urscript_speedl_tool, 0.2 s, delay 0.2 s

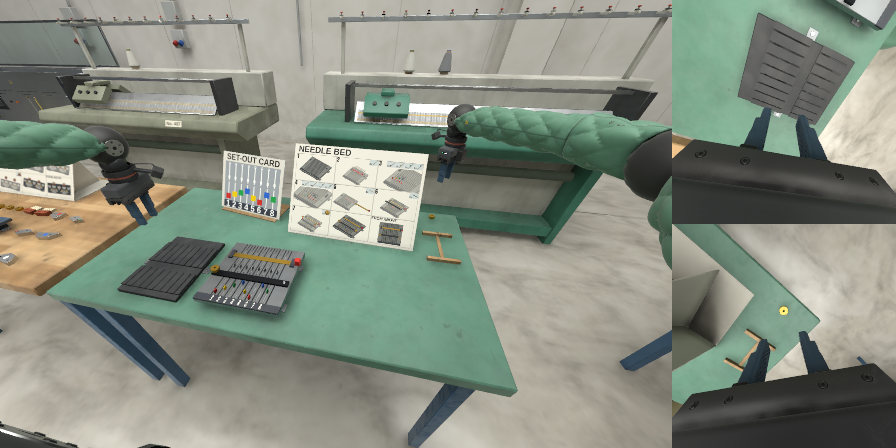R 414 395 819, 0 100 0, 74 0 67, 42. L -555 397 559, 0 100 0, -3 0 -100, 36. Base. Head 12 37. Camera 590, 0 60 80, 100 0 0

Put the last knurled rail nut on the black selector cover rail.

speedl(in_tool([0.002, 0.001, 0.225, 0.00, 0.00, 0.00]), a=5) # right
rq_move(158) # right
speedl(in_tool([0.000, 0.000, 0.000, 0.00, 0.00, 0.00]), a=5) # left
rq_move(172) # left
set_base([0.000, 0.000, 0.00])
set_head([0.00, 0.00])
